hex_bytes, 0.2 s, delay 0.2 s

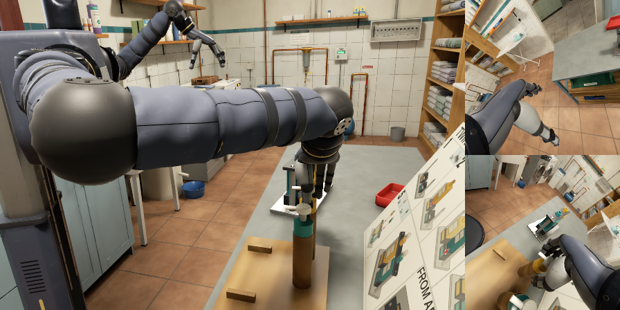R 125 294 565, -1 100 0, 14 0 99, 49, tips 15 15 125, 21 79 126, 4 78 126, -13 79 122, -28 81 109. L -100 79 1292, 0 100 0, -98 0 -21, 96, tips 15 12 123, 21 -106 124, 4 -106 125, -13 -107 122, -28 -104 102. Base. Camera 425, -2 32 95, 100 5 0

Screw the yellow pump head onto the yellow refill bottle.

800800800800800800DF08008258018008008008008198028008008007FF7DB801800800800800800800000800800800800800800800800800800800800800800800800800800
